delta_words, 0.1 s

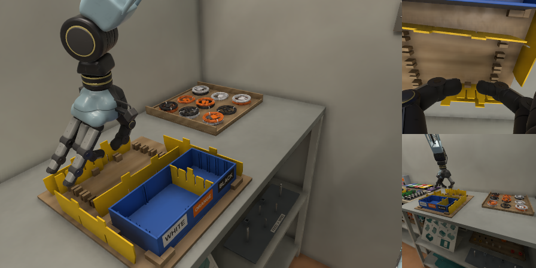R -245 366 589, -12 99 8, -59 0 -81, 22, tips 0 -23 158, 30 122 159, 0 22 160, -30 122 159. Base. Camera 1339, -3 49 87, 100 5 0

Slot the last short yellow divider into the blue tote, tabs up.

R left 57 down 1 away 13 tipaway 1 tipleft 2 open 1t500500500i500503497m500500500r500503497
